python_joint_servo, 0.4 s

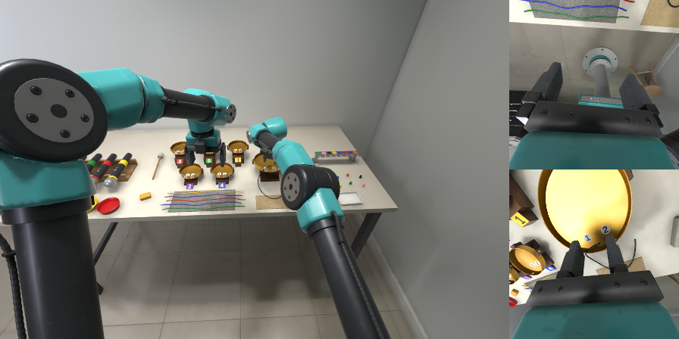R joints -20 75 37 -25 60 -142, 878 0 918, 28 5 -96, -17 -98 -10, 37. L joints -14 29 94 -22 64 25, 627 210 1082, 0 0 -100, 0 -100 0, 94. Camera 56 7 1513, 78 6 -63, 8 -100 0
right.servo_j([-0.343, 1.301, 0.647, -0.432, 1.052, -2.472])
right.gripper.move(0.037)
left.servo_j([-0.253, 0.505, 1.638, -0.378, 1.119, 0.439])
left.gripper.move(0.094)

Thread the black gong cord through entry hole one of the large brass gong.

right.servo_j([-0.338, 1.337, 0.605, -0.416, 1.047, -2.604])
right.gripper.move(0.036)
